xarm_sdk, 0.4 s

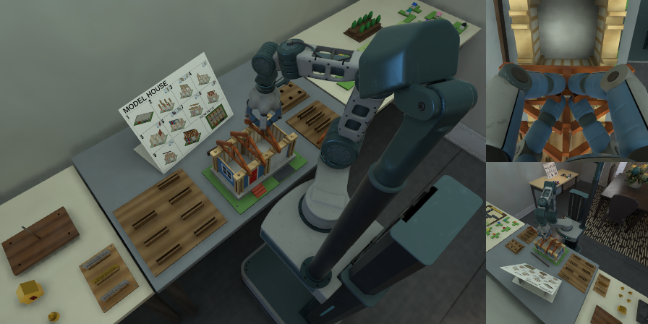R 393 -30 1034, 0 -1 -100, -72 69 -1, 12, tips 0 -15 156, 15 0 157, 0 16 156, -15 0 156. Base. Camera -103 470 1819, 44 -36 -82, -64 -77 0
arm.set_servo_cartesian([393.0, -30.4, 1034.0, -179.7, -0.4, -133.8])
arm.set_gripper_position(63)
arm.move_thumb(0.0, -15.4, 155.9)
arm.move_index(14.9, 0.0, 156.5)
arm.move_middle(0.0, 15.5, 156.0)
arm.move_ring(-14.9, 0.0, 156.4)
base.move(0.0, 0.0, 0.0)

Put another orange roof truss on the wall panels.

arm.set_servo_cartesian([393.1, -29.2, 1031.2, -180.3, 0.3, -133.8])
arm.set_gripper_position(0)
arm.move_thumb(0.0, -6.6, 151.3)
arm.move_index(-1.2, 0.0, 147.6)
arm.move_middle(0.0, 1.6, 148.2)
arm.move_ring(1.0, 0.0, 147.5)
base.move(0.1, 0.0, 0.0)
